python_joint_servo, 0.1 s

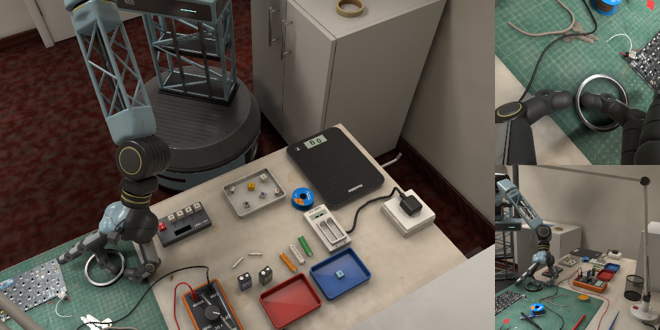R joints -10 61 24 73 103 -37 -16, 980 290 762, 59 -12 -80, 0 -99 14, 12, tips 0 -20 157, 30 122 159, 0 15 160, -30 122 159. Torso joints 397. Camera 1286 708 1657, -59 -21 -78, -29 96 -3
arm.servo_j([-0.167, 1.072, 0.418, 1.270, 1.791, -0.648, -0.274])
arm.gripper.move(0.012)
arm.move_thumb(0.000, -0.020, 0.157)
arm.move_index(0.030, 0.122, 0.159)
arm.move_middle(0.000, 0.015, 0.160)
arm.move_ring(-0.030, 0.122, 0.159)
torso.move(0.397)

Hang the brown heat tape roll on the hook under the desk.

arm.servo_j([-0.168, 1.074, 0.417, 1.269, 1.791, -0.650, -0.275])
arm.gripper.move(0.004)
arm.move_thumb(0.000, -0.017, 0.158)
arm.move_index(0.030, 0.125, 0.157)
arm.move_middle(0.000, 0.010, 0.160)
arm.move_ring(-0.030, 0.125, 0.157)
